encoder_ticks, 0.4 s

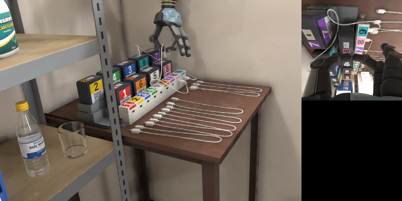R joints 32 72 -7 67 27 52 133, 736 -401 165, 3 28 -96, -99 12 0, 4, tips 0 -15 158, 30 94 177, 0 13 161, -30 99 175. Torso joints 821. Base. Camera 191 822 484, 43 -82 -37, -90 -43 -9
2411,2872,1969,2813,2357,2638,3563,4,0,-15,158,30,94,177,0,13,161,-30,99,175,821,0,0,2048

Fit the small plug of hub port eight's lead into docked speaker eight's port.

2402,2889,1963,2782,2354,2655,3580,0,0,-8,154,30,95,176,0,2,155,-30,95,176,821,0,0,2048
